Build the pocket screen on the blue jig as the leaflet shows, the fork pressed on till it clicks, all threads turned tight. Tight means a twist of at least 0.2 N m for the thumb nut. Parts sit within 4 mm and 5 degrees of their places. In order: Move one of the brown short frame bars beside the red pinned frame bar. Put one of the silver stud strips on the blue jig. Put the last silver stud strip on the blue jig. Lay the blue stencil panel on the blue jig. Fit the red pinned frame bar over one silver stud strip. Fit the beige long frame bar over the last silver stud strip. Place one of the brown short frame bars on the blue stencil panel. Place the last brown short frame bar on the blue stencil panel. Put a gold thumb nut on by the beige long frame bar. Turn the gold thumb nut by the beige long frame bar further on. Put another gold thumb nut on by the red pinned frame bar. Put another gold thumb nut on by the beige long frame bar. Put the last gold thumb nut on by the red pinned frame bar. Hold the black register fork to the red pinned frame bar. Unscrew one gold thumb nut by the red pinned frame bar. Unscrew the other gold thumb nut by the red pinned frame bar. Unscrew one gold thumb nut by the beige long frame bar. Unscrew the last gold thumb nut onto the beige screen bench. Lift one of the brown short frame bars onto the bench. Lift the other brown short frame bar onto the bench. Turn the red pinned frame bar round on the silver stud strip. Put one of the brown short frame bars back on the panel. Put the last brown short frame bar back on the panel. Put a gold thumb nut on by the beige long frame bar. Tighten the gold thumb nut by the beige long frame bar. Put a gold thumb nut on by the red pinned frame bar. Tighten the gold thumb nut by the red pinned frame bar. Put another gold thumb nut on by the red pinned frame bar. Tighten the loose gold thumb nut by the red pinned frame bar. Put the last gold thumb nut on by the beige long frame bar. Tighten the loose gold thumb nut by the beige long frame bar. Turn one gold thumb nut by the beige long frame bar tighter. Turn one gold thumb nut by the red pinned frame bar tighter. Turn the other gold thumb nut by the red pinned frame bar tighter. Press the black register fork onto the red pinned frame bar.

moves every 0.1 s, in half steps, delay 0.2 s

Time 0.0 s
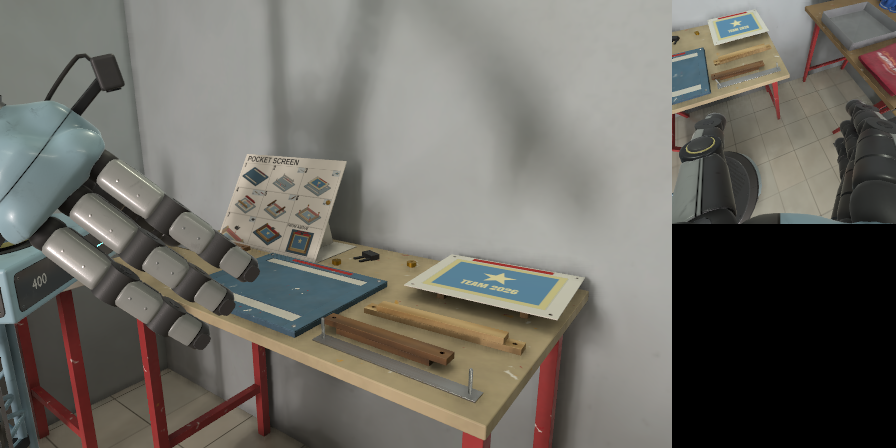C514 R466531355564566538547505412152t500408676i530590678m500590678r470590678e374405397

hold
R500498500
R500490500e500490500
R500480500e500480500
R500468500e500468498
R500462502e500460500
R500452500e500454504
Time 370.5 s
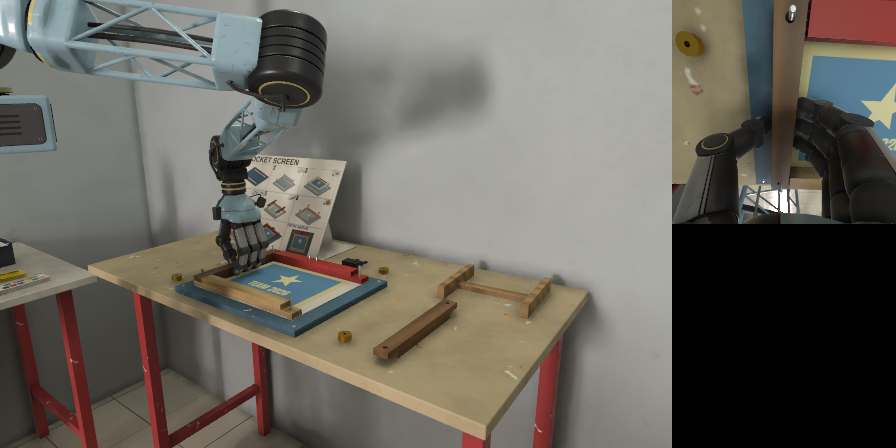C514 R436595544500600500578500438026t500474676i530523679m500523679r470523679e482484447

Rt500528487i500485494m500485495r500484494
Ri500484495m500484495r500483495
Rr500482494
hold
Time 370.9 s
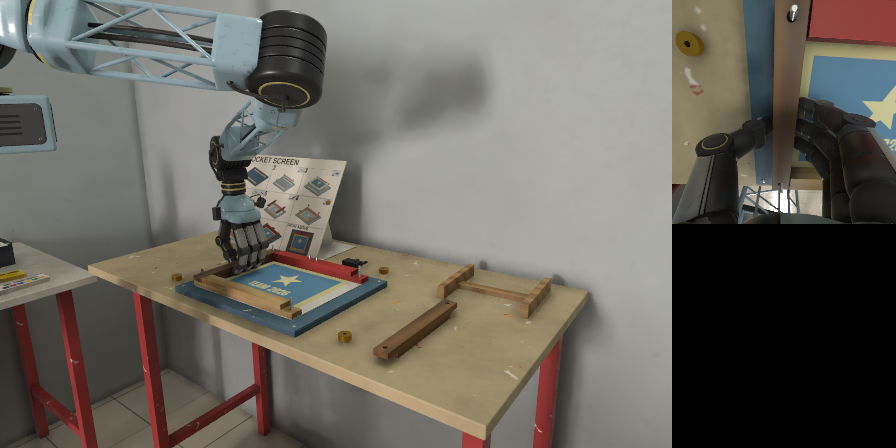C514 R435596544500600500578500438024t500476675i530523678m500523677r470523678e482484447

hold
R500490500
R500482500e500494496
R500472500e501492492
R500468500
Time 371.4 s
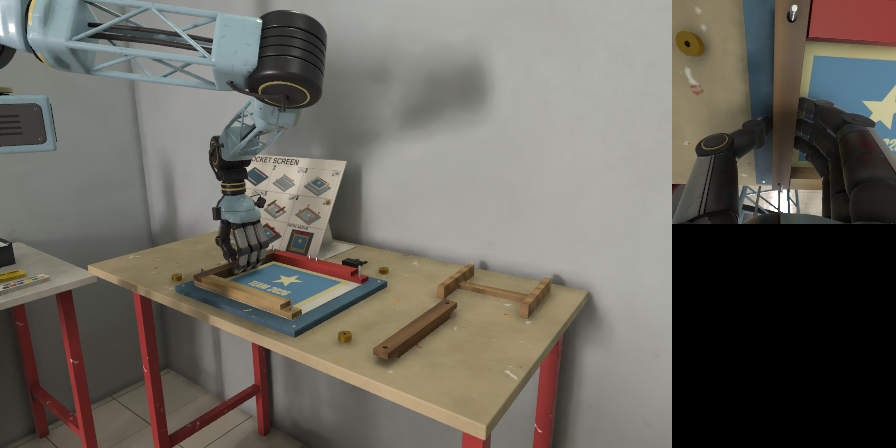C514 R435595544500600500579500438024t500476675i530523678m500523678r470523678e482483447

R500464500
R500468500
R500480500
hold
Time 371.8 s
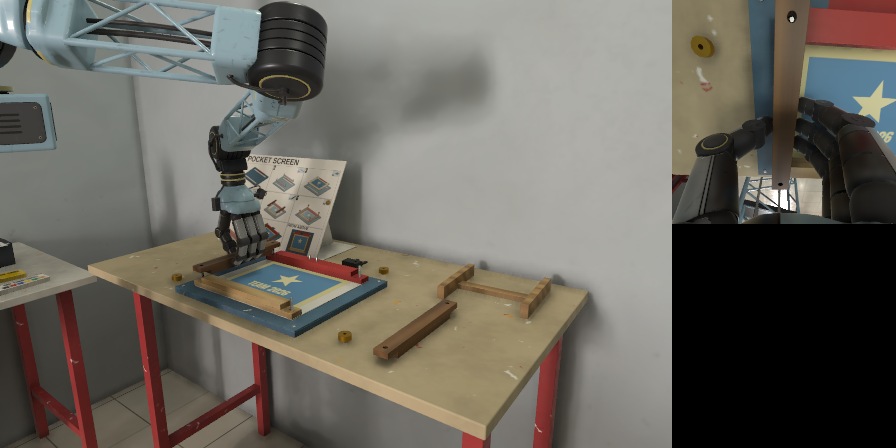C514 R435589544500600500579500438024t500476675i530523678m500523678r470523678e482480445

hold
hold
hold
R498478502
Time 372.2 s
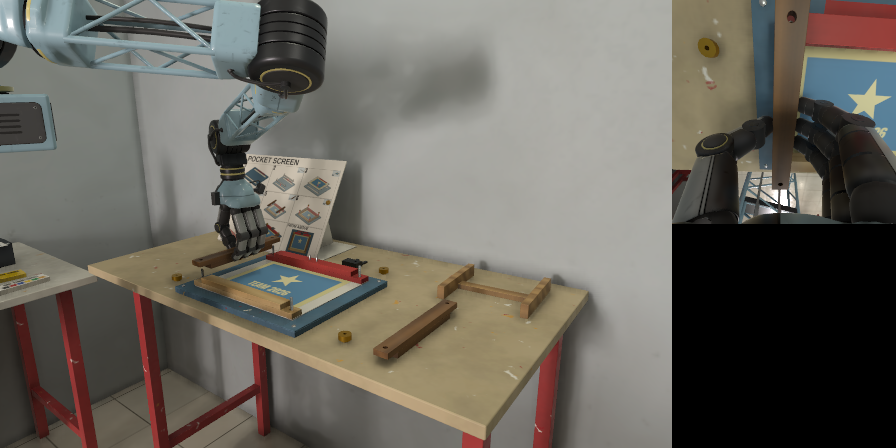C514 R435587544500600500578500438024t500476675i530523678m500523678r470523678e482478445

R491460507
R465450524e501480528
R434456545e497496560
R412472564e491504596
R401490573e482514617
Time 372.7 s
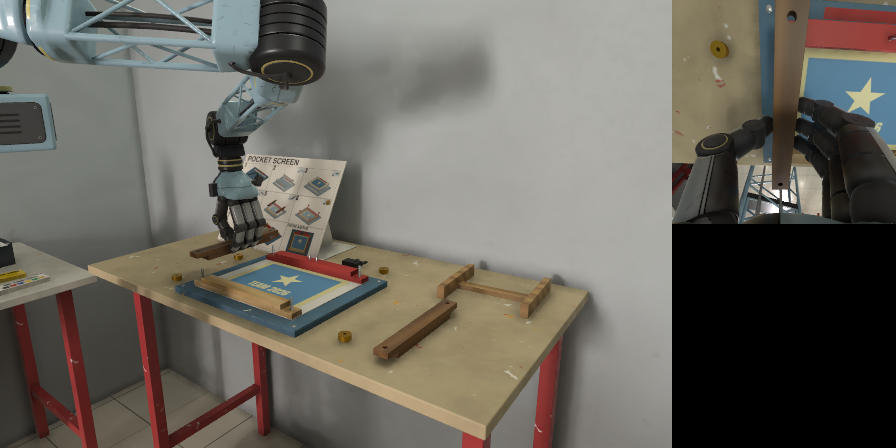C514 R433580545500600500578500438024t500476675i530523678m500523678r470523678e483475447

R395500574e476520622
R395502574e470522619
R402512567e465528611
R417528557e465534593
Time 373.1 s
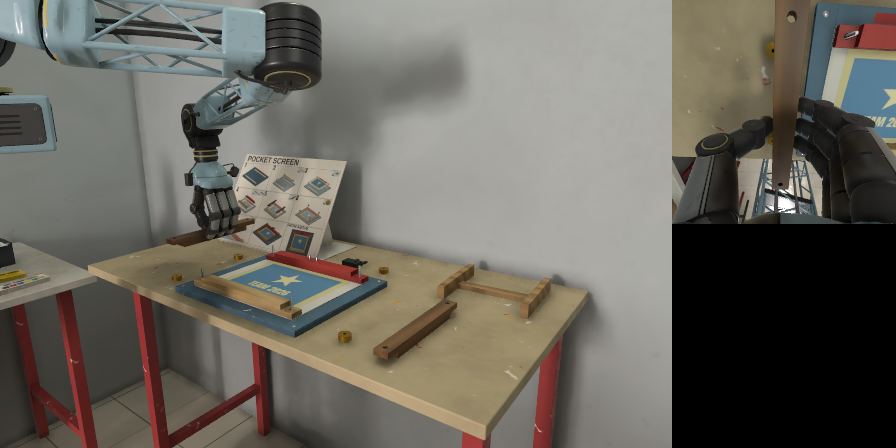C514 R414577559500600500578499438024t500476675i530523678m500523678r470523678e479477469

R443544540e470542563
R467558522
R489564507
R498562502
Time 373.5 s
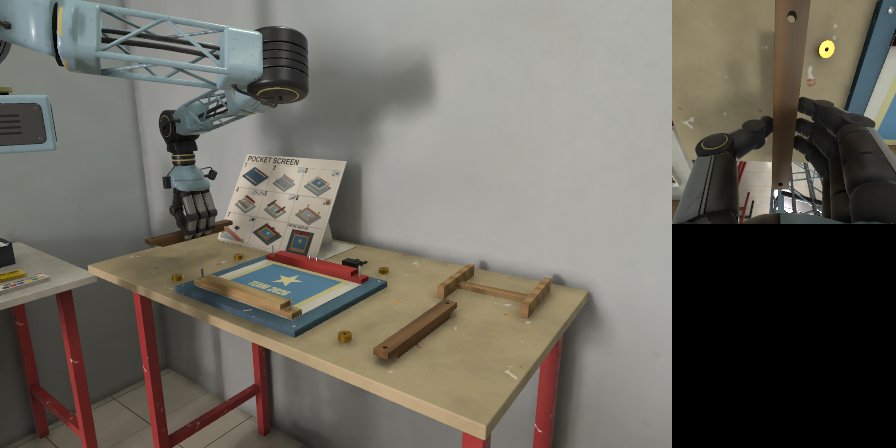C514 R397582571500600499578499438024t500476675i530523678m500523678r470523678e472484489

R500554498
R500542498e494530497
R502524498
R500508500i500483494r500483494
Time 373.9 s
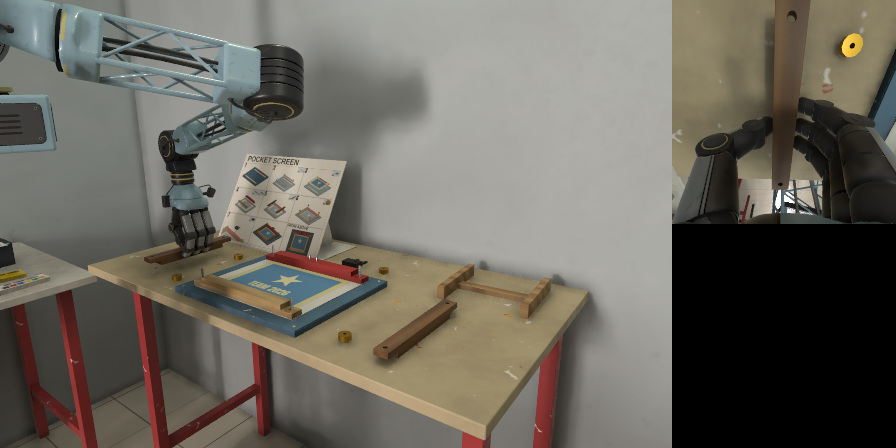C514 R395595572500600499578500438024t500476675i530523678m500523678r470523678e470491491

hold
hold
R500500500
R500504498
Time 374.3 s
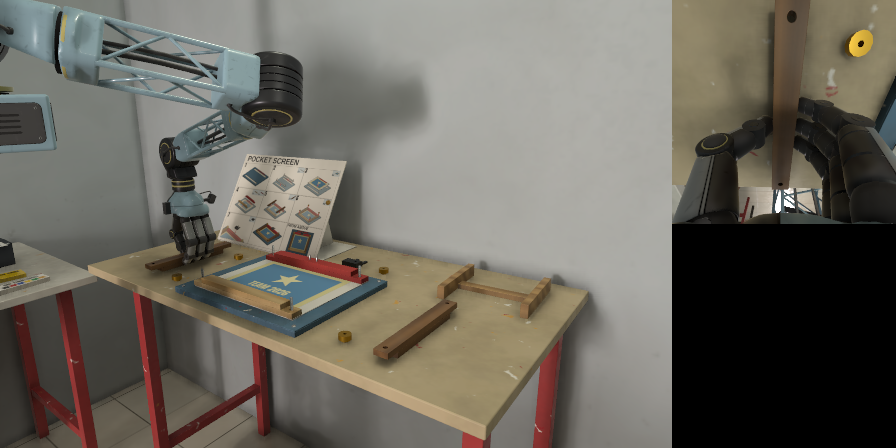C514 R395598572500600500578500438024t500476675i530523678m500523678r470523678e470493491

R500508498
R500508500
R500508500
R500506500
